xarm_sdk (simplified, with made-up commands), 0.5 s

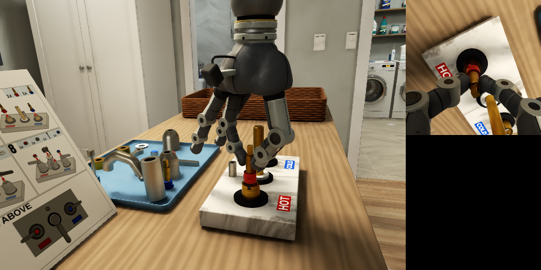R 451 116 953, 4 -2 -100, 92 -38 4, 8, tips 0 -16 175, 30 101 174, 0 16 177, -30 99 175. Base. Camera 327 537 1117, 43 -86 -28, -90 -43 -5
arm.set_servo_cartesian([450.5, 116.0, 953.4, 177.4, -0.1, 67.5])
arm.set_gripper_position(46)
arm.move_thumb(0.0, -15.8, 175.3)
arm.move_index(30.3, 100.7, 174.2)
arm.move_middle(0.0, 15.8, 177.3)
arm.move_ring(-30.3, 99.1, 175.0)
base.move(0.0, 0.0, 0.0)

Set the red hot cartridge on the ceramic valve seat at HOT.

arm.set_servo_cartesian([450.6, 115.6, 949.3, 177.4, 0.0, 67.1])
arm.set_gripper_position(0)
arm.move_thumb(0.0, -6.1, 171.3)
arm.move_index(30.3, 101.6, 173.7)
arm.move_middle(0.0, -1.0, 170.3)
arm.move_ring(-30.3, 98.9, 175.1)
base.move(0.1, 0.0, 0.0)
